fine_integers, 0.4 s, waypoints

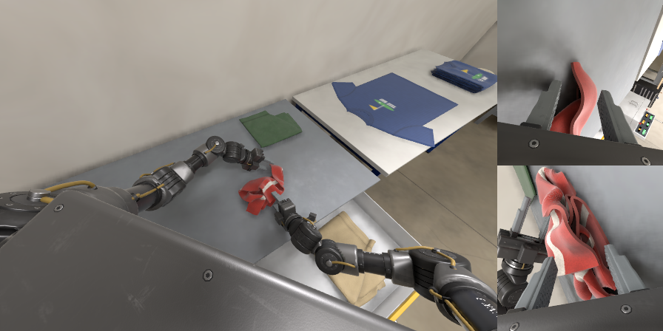R 448 26 849, 66 59 -47, -35 -32 -88, 58. L 620 110 838, 39 -69 -61, 31 -53 79, 45. Base. Head 20 54. Camera 119 25 1531, 55 20 -81, 34 -94 0
44783,2647,84935,-19234,8541,-5137,5759,61977,10953,83758,21700,5777,2781,4474,0,0,0,3503,9479

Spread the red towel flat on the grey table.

47553,5185,84846,-19241,8544,-5140,5759,64399,7461,83519,21707,5788,2801,4474,-2,0,1,3473,9482
